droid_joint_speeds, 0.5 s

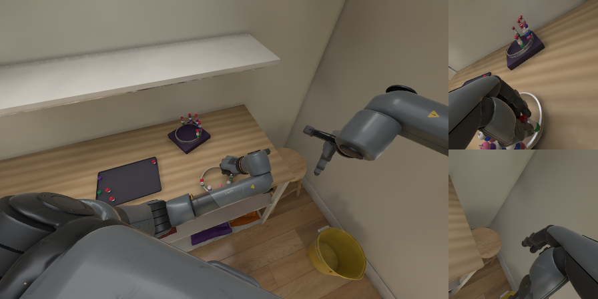R joints 70 71 -65 118 -125 81 -98, 520 -144 1074, 0 0 -100, 96 -28 0, 96, tips 17 -13 122, 29 106 123, 6 107 125, -18 107 121. L joints 17 12 -45 89 -12 -111 117, 497 141 849, 1 0 -100, -25 -97 -1, 5, tips 17 -34 124, 25 -59 124, 6 -54 124, -14 -42 57. Torso joints 752. Camera 120 27 1500, 58 23 -78, 36 -93 0

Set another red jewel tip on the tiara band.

[0.00, 0.00, 0.00, 0.00, 0.00, 0.00, 0.00, 0.00, 0.000, 0.000, 0.000, 0.000, 0.000, 0.000, 0.000, 0.000, 0.000, 0.000, 0.000, 0.000, -0.15, 0.65, -0.26, 0.57, 0.12, 0.80, -0.88, 1.00, 0.000, 0.004, 0.000, 0.002, -0.002, 0.000, 0.000, 0.000, 0.000, 0.000, 0.000, 0.000, 0.000]
